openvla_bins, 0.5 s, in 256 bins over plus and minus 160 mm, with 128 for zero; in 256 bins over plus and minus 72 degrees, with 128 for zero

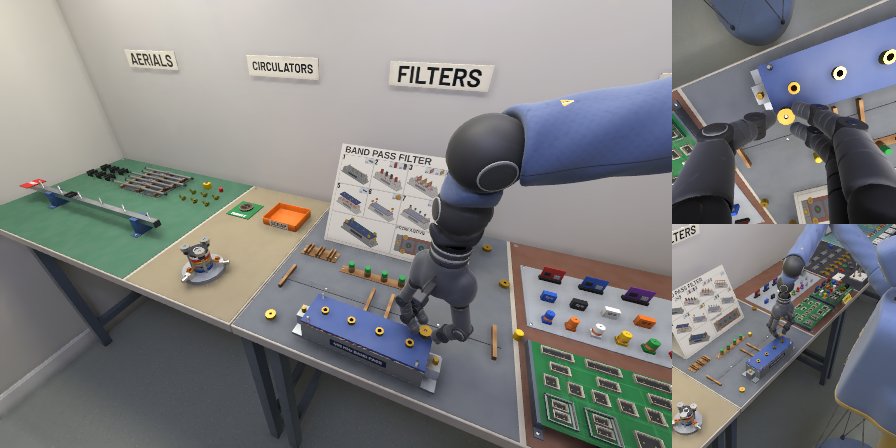R 176 196 568, 0 82 57, -68 -42 60, 18, tips 0 -21 176, 15 19 178, -15 19 178. Camera 577, 0 -82 -57

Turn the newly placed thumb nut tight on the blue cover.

129 125 129 128 52 76 33 128 128 128 128 130 128 128 129 128
